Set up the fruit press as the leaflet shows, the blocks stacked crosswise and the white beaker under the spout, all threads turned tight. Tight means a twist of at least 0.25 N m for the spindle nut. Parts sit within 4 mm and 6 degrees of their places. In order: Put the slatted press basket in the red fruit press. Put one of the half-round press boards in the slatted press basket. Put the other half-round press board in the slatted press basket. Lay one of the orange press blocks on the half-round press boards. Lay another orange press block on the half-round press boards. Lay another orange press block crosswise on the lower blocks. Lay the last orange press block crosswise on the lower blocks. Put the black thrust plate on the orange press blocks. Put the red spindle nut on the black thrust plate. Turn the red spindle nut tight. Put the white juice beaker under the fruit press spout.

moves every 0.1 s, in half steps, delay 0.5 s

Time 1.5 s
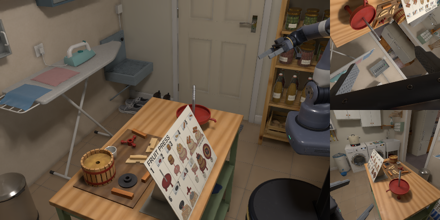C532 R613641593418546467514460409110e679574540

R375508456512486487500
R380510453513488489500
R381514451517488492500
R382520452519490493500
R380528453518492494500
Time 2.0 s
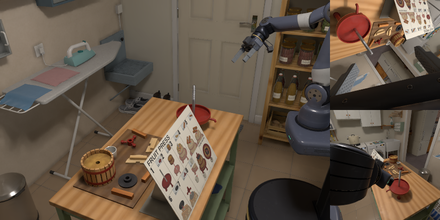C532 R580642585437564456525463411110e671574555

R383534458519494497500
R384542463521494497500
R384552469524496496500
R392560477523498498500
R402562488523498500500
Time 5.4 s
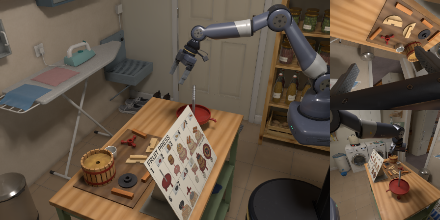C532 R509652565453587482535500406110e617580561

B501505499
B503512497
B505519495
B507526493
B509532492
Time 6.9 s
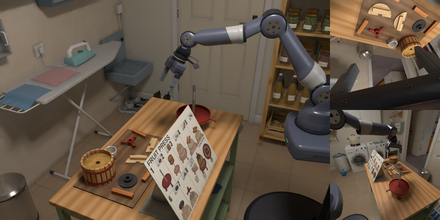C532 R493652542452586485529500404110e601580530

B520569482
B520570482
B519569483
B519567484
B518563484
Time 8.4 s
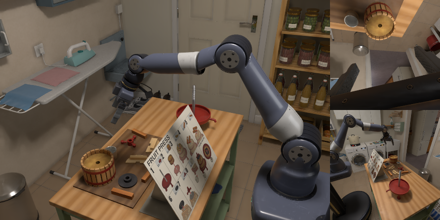C532 R444652486450587494511500401110e548580455

hold
hold
hold
hold
R498508501500500500475
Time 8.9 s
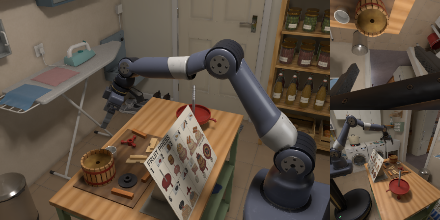C532 R438651480450587495509500400110e541580448

R493522504
R483542508500500500503
R477560510500500500487
R469578514
R464590517
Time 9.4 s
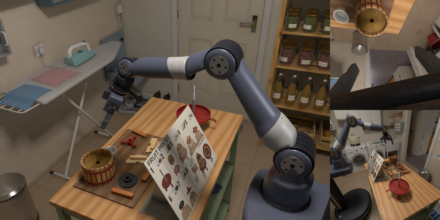C532 R437652481450587495509500400107e540580448

R460596518
R462592517
R467582514
R474568514501500502500
R481546509
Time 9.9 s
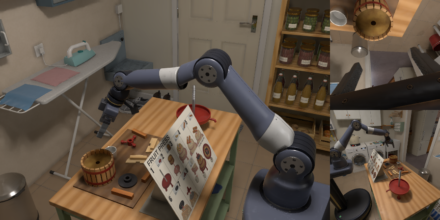C532 R430670484451587495509500400087e531592452

R490528506
R498512501
hold
R502498501
R502498501
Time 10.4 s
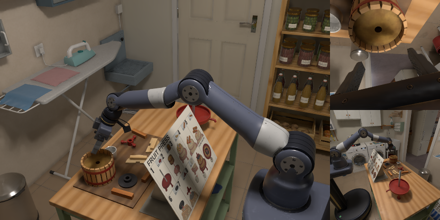C532 R421691488450587495510500400085e521608457

R502502501500498500500
R500518500500492500500
R500542500501486498500
R500562500501486498500
R500568500500488500500
R502556499
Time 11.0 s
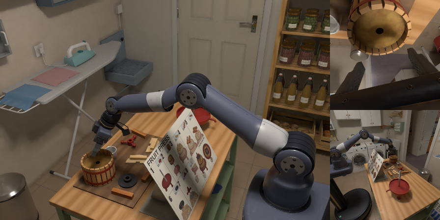C532 R420693488450586496510500400085e521610457

R502538499500498500525
R502516501
R502506501
hold
R502502501
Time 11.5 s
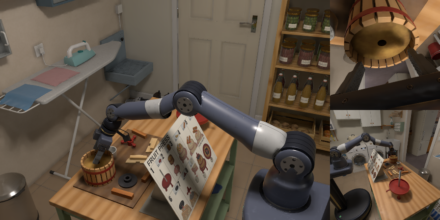C532 R420707488452587490520500402085e517621460

hold
hold
hold
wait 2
R502494501
R502484501
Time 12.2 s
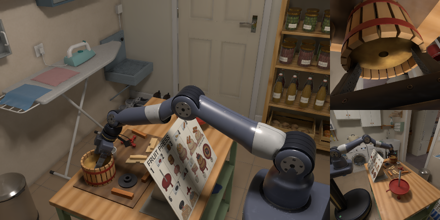C532 R420710488452587490521500402099e517623460

R504466501
R510442503499502502500
R521422508499504502500
R536420512499506502500
R551422518499510502500
R563420527499512502500
R569422535499512502500
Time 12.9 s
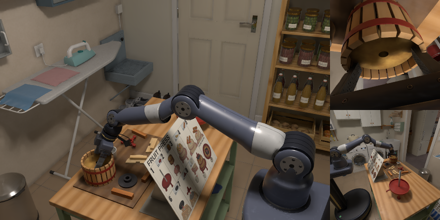C532 R420708488453587490520500402099e518619460

R570426540499512502500
R571430546501512502500
R569436552502512501500
R568438556500512500500
R569440560499514502500
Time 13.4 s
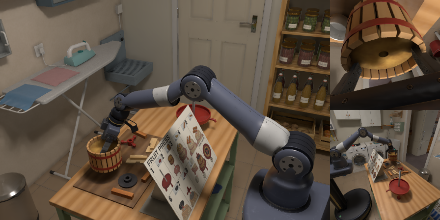C532 R432689493451587494512500401099e529598459

R568444564499514502500
R569448568499512502500
R568452570501512502500
R566456570501512502500
R566456572501512502500
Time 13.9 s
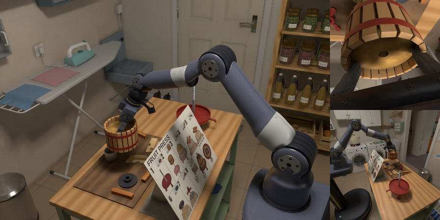C532 R450673506451587500501500400099e543585461

R567458574499514502500
R568460572499514502500
R568464572501512502500
R568466572502512501500
R568466572502512501500
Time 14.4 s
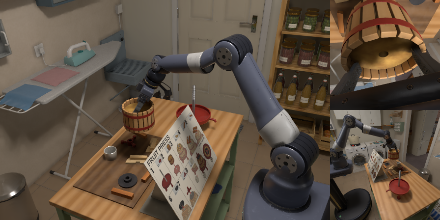C532 R468662524450587505489500401099e554580465

R568468572501512502500
R570468573501514502500
R570470571499514502500
R571472569501512502500
R573472569501512502500
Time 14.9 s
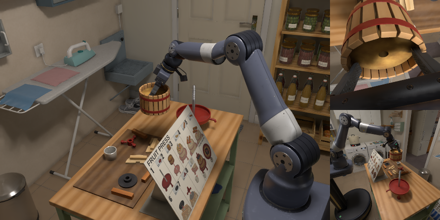C532 R486654544452587511477500403099e562580472

R574470570502512501500
R575472568502510501500
R574474563501508502500
R573478559501506502500
R568482554
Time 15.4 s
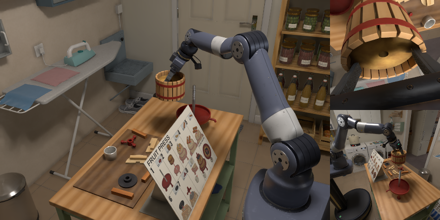C532 R504649564452586517466500406099e569583480

R554492539
R536502526
R518506511
R508504502
R505496497
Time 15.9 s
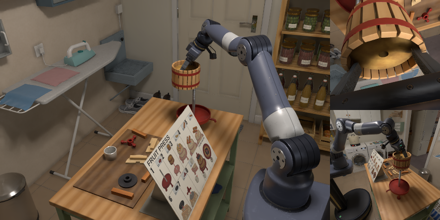C532 R524644582454586520459499409099e576592490

hold
hold
R501490496
hold
hold
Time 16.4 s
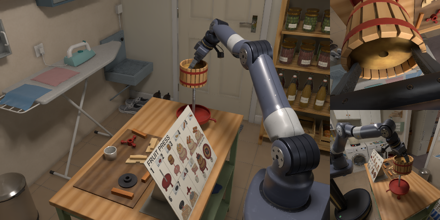C532 R530647588454586521459500409099e578595493

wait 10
R505490491500502500500
R504490486502502499500
R504488485
R504490485502502499500
hold
R502490492500500500500
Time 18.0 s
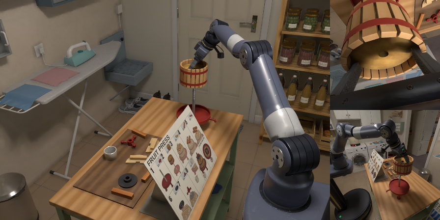C532 R531647588454586521459500409099e578595493

hold
hold
hold
R503492497
R503496495
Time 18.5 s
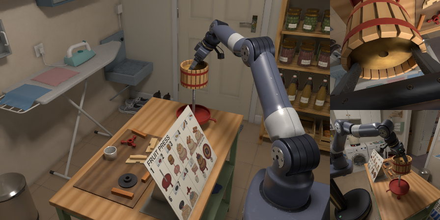C532 R531647586456587523457502410099e578591490

R504500493
R504500493
R505502495501498502500
R505508495
R503512495
R501514496
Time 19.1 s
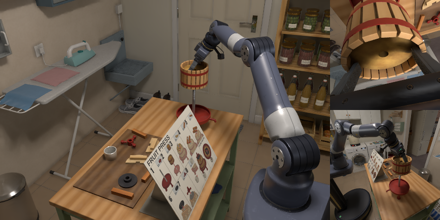C532 R531648585456587522457501410099e578591490

R501526496
R503538497
R503548497
R503556497
R503558497
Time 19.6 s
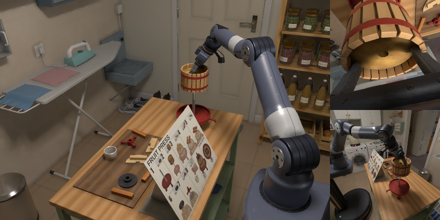C532 R531653585455586522458501409099e578591490

R503558497
R503558497
R503556497
R503556497
R503554497
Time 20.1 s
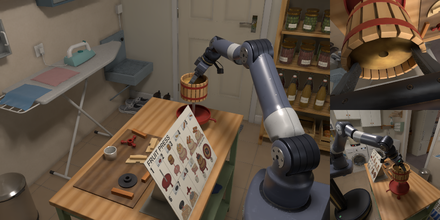C532 R531669585455586522458501409099e578595493

R503546497
R503532497
R503520497
R503508497
R503498497
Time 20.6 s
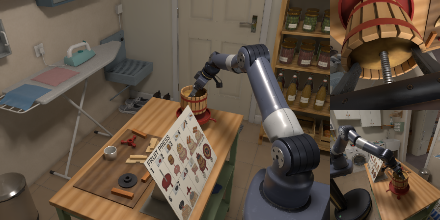C532 R531687585455586522458501409099e577601497

hold
R503490497
hold
hold
hold
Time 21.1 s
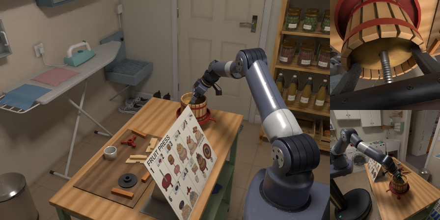C532 R531695585455586522458501409099e576605499

hold
R501490498500500500500
R501492498
R501494498500500500500
R501496496
R501496496502500501490
R503494497502500501490
R502494499500500500490
R501504496498500499496
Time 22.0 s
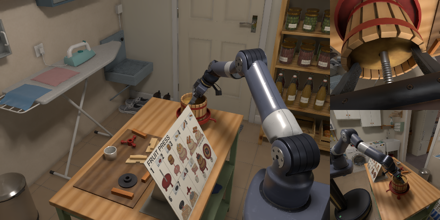C532 R531695585455587521458501409099e576605499

R501502496
R501500496
hold
hold
hold
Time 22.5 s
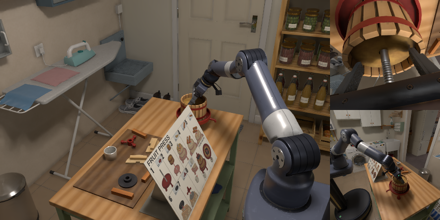C532 R531694585456587522458501409085e576605499

hold
R500498494
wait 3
R501492496
R503482497
R505468495
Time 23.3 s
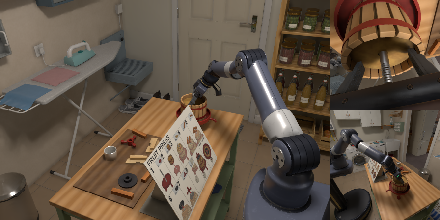C532 R531695584455587521458501409085e576605499

R510456494
R510444494
R510438492
R510436492
R511438490500498500500
R502438486501490498500
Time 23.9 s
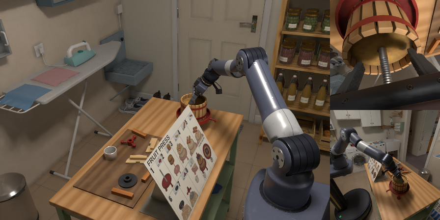C532 R532690584456587521458501409085e577601497

R492440475499480496500
R475448460496464493500
R465452447497448489500
R455462436498436485500
R449468428500432485500
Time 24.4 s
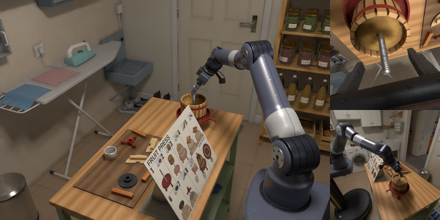C532 R534674582455587521459501409085e579593492

R447478426500430484500
R449484426504430485500
R447492426506428485500
R450496424506430487500
R449504426507430488500
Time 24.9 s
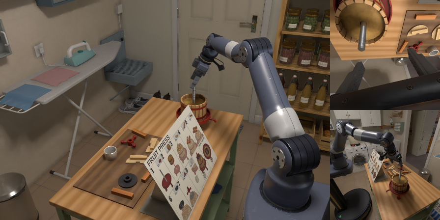C532 R526661570460591500503501400085e573592490

R451506429511430489500
R451510429513430491500
R451514429515430492500
R452516431514430493500
R450518431516430496500
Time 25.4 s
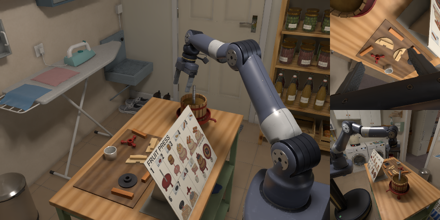C532 R511659550479596483564501423085e561592484

R450520433515432498500
R450520433516432500500
R449522435515430504500
R449522435515430504500
R447524434515430506500
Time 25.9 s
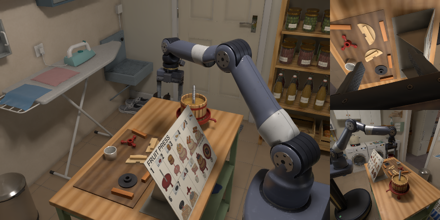C532 R498663532497599488598501480085e551587473

R445522434512430507500
R445522434511430511500
R444520431511430513500
R446518432509430513500
R444518431508430515500
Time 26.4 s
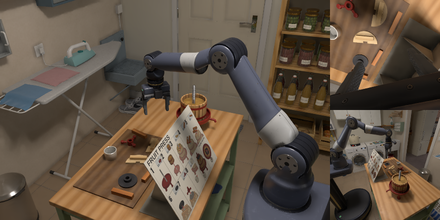C532 R483669514499600502590500544085e546583461

R449514437507436514500
R455510442503446511500
R468506458502460509500
R480502474500476506500
R492500490499488504500
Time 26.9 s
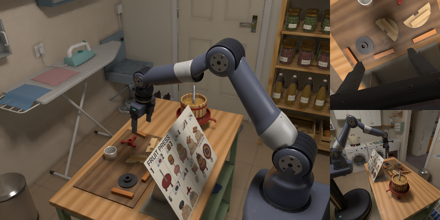C532 R468676496485599507543500590085e542581452

hold
hold
hold
hold
hold
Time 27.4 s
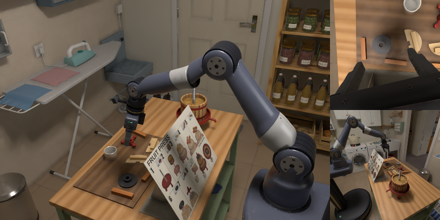C532 R458678484475597501506500600085e540582450

R504498501
R506498502
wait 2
R502498501
B500499500
B500491500
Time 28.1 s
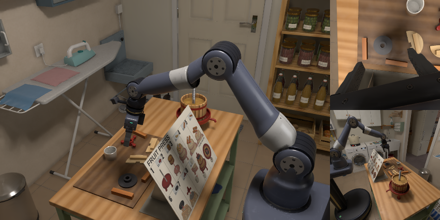C532 R458678484475597501505501600085e540582450

B500477501
B500461503
B501451503
B501447503
B500450503
B500458503
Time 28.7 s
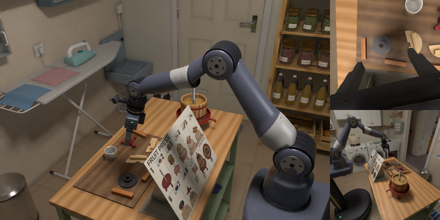C532 R460678487475597501505500600085e542582454

B500472502
B500488501
hold
hold
hold
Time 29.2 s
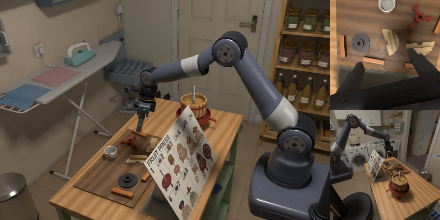C532 R470678511475597500504501600085e552582477

hold
hold
hold
R497508503500500500460
R490522506
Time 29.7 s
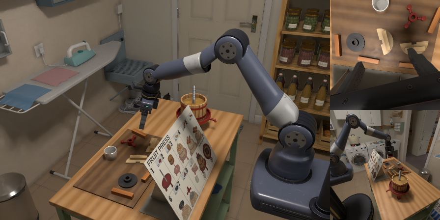C532 R471678513475597500504501600085e553582479

R481542509502500501504
R477562508502502501468
R484580504
R496590499
R512580493
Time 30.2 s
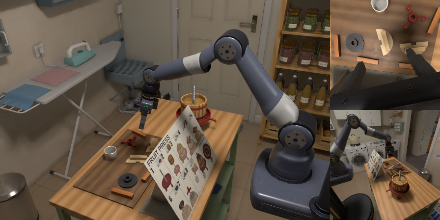C532 R470680513475597500504501600072e552583480

R526568488499502502500
R526544488
R521526491
R514510495
R507502498
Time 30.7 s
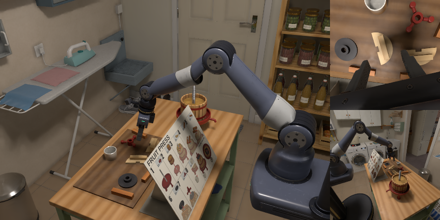C532 R467701514475597501505500600052e543594484

hold
hold
hold
R498516499
R494536498
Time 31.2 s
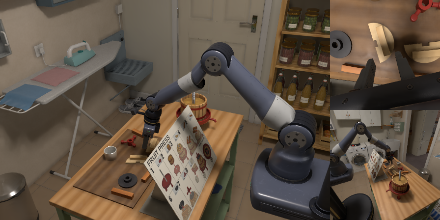C532 R471708512474597501505500600040e543594484

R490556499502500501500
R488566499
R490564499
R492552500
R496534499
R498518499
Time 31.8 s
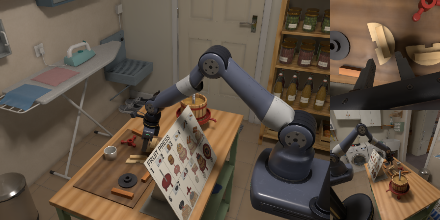C532 R470716512474597502505500600040e539599485

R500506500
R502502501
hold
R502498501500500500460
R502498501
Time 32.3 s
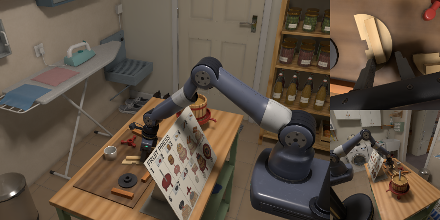C532 R468728512474597502505499600040e535609486

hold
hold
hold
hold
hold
